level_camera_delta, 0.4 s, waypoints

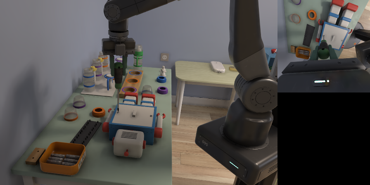R -61 331 824, 0 100 0, 97 0 23, 31. Base. Camera 585, 2 45 89, 100 -4 0

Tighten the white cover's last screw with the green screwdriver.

R499510500500573500490 B501500500
